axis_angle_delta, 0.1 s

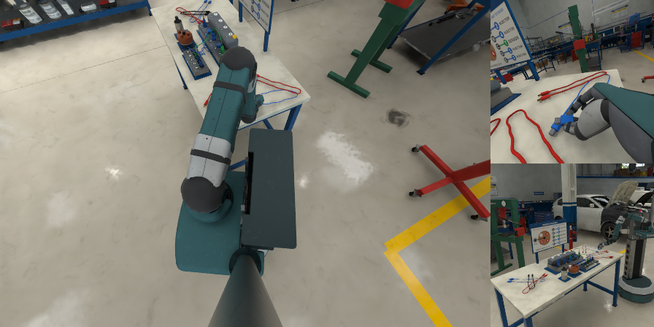R -32 -642 838, 43 -71 -56, -86 -51 0, 1, tips 10 36 123, 19 59 125, 7 45 63. Base. Head -86 66. Camera -55 113 1602, 3 -41 -91, -100 -8 0

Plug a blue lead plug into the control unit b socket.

position: 0.0 0.0 2.8; rotation: -0.19 0.07 0.98 0.1; gripper: 0.0; thumb: 0.8 1.0 -0.2; index: -0.1 -0.9 -0.3; middle: 0.0 0.0 0.0
base: 0.0 0.0 0.0
